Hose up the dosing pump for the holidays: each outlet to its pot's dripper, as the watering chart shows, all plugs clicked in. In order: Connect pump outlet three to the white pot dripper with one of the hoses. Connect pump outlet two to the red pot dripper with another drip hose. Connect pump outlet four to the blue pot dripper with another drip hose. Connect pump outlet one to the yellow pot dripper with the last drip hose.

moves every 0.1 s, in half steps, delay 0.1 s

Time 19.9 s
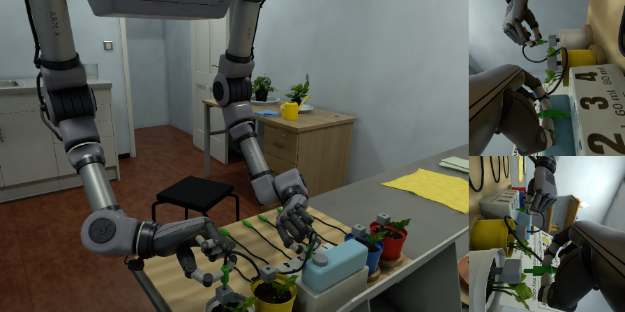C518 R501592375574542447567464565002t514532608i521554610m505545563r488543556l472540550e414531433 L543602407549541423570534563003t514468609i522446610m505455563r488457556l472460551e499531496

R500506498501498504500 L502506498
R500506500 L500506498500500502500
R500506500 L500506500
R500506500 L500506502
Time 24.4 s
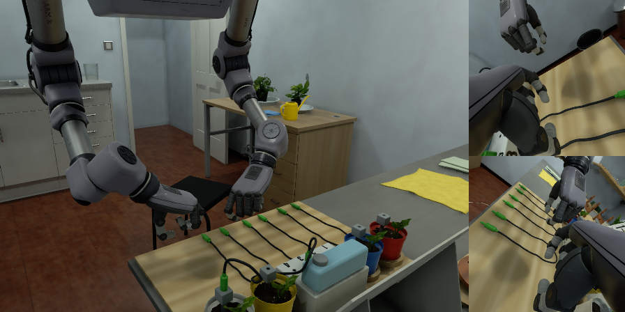C518 R475600417510599502590490543019t515523608i523570609m505543574r489540566l473538559e400517452 L508603442501600492559506580019t515477608i523430610m505457574r489460566l473462559e497514524

R478536545526502527500 L463528530533502522500
R478540545526502527500 L462532532531502521500
R480544545526502527500 L464538533531502521500
R478550545526502527500 L464544533531502523500
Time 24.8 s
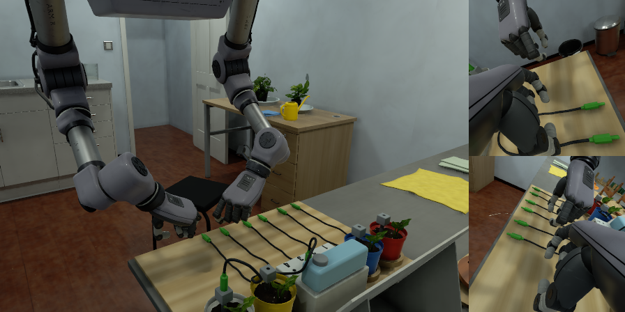C518 R469607427491598520591500540019t515523608i523570609m505543574r489540566l473538559e404519451 L500609449486598515560497580019t515477608i523430610m505457574r489460566l473462559e497517519

R479552539524502524500 L469546529529502521500
R480552533521500522500 L473546528526502516500
R485546528515500519500 L478542523520502513500
R488536520512500514500 L485536516514502511500
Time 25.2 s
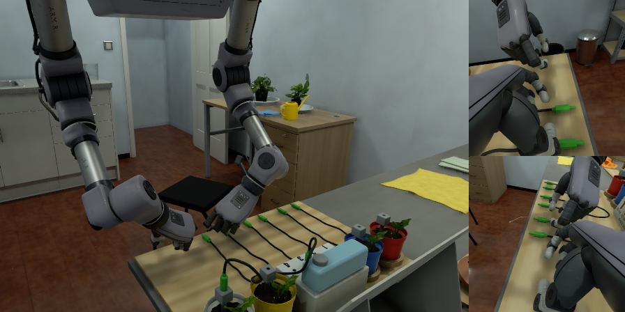C518 R465617436476591535591509540019t515523608i523570609m505543574r489540566l473538559e408524445 L493617456474591533562490578019t515477608i523430610m505457574r489460566l473462559e498523512

R494520509 L494520509507500505500
hold
hold
L500500500
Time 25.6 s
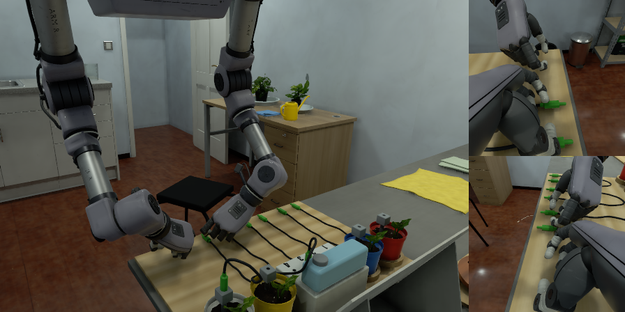C518 R463623439469586541590513541019t515523608i523570609m505543574r489540566l473538559e410526442 L490623459468586541563487577019t515477608i523430610m505457574r489460566l473462559e500525508

hold
B500505500
B499514500
B499525500
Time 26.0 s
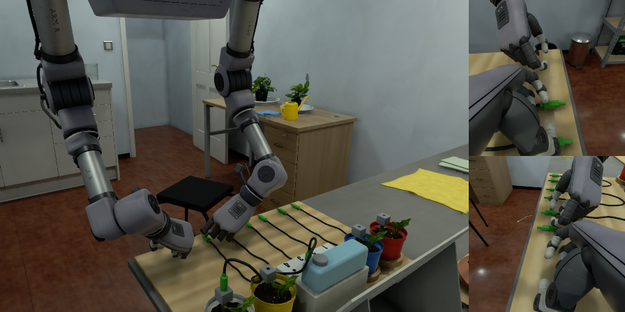C518 R463623440469586541590513541019t515523608i523570609m505543574r489540566l473538559e410526442 L491623460468586540563487577019t515477608i523430610m505457574r489460566l473462559e500525508

B500535500
B500544500
B500551501
B499558501
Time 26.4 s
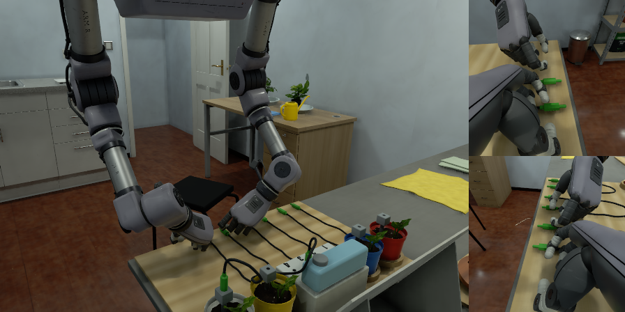C518 R474623447469586541590513541019t515523608i523570609m505543574r489540566l473538559e421526450 L501623467469586541563487577019t515477608i523430610m505457574r489460566l473462559e511525516

B499564500
B500567500
B500571500
B499570501
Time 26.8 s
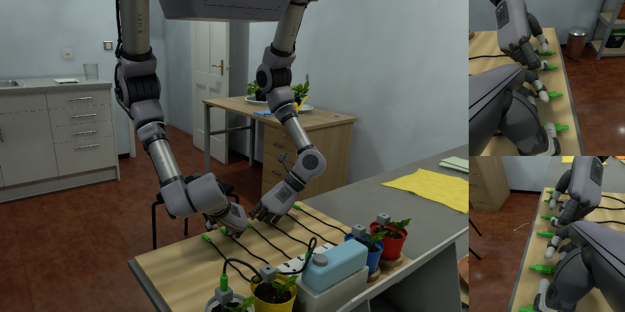C518 R498623465469586541590513541019t515523608i523570609m505543574r489540566l473538559e443526466 L526623485468586541563487577019t515477608i523430610m505457574r489460566l473462559e532525532

B499569501
B499568501
B500565500
B500559500
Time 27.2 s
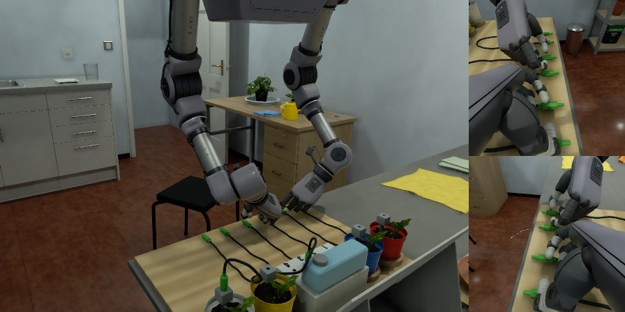C518 R522623483469586541590513541019t515523608i523570609m505543574r489540566l473538559e466526483 L549623503468586540563487577019t515477608i523430610m505457574r489460566l473462559e555525549

B500552500
B499544500
B500537500
B500527500
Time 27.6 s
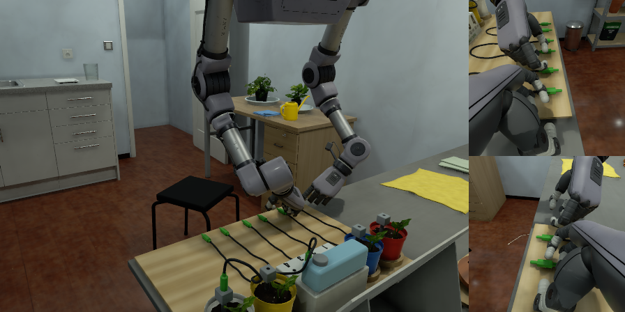C518 R539623495469586541590513541019t515523608i523570609m505543574r489540566l473538559e484526496 L566623515468586540563487577019t515477608i523430610m505457574r489460566l473462559e574525562

B500516500
hold
hold
hold
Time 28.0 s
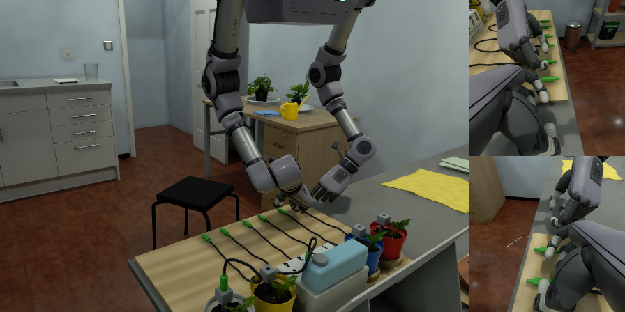C518 R543623499469586541590513541019t515523608i523570609m505543574r489540566l473538559e491526501 L571623519468586540563487577019t515477608i523430610m505457574r489460566l473462559e580525567

hold
hold
hold
R498502498
R495516493500504500500t500503500i499497500
